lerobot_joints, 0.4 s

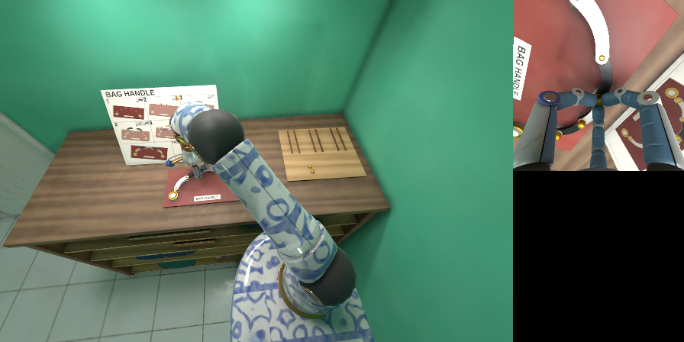R joints -44 49 -13 81 13 51 28, 505 325 26, 0 1 -100, 100 0 0, 8, tips 0 -11 132, 11 7 132, -11 6 132. Torso joints 519. Base. Head -6 56. Camera 9 143 712, 56 -6 -82, -10 -99 0
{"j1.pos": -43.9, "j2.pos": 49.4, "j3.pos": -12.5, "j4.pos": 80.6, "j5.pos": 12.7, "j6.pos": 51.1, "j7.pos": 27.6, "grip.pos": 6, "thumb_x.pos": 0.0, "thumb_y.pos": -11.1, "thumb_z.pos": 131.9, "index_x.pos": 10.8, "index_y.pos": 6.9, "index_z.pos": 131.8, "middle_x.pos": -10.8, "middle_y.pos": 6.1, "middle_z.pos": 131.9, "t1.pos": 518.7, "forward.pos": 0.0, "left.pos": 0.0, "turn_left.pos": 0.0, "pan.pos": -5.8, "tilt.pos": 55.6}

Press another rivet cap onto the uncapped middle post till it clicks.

{"j1.pos": -43.9, "j2.pos": 49.7, "j3.pos": -12.5, "j4.pos": 80.5, "j5.pos": 12.7, "j6.pos": 51.1, "j7.pos": 27.6, "grip.pos": 0, "thumb_x.pos": 0.0, "thumb_y.pos": -4.1, "thumb_z.pos": 126.8, "index_x.pos": 0.7, "index_y.pos": 1.1, "index_z.pos": 124.8, "middle_x.pos": -1.0, "middle_y.pos": 0.1, "middle_z.pos": 124.9, "t1.pos": 517.8, "forward.pos": 0.0, "left.pos": 0.0, "turn_left.pos": 0.0, "pan.pos": -5.8, "tilt.pos": 55.6}
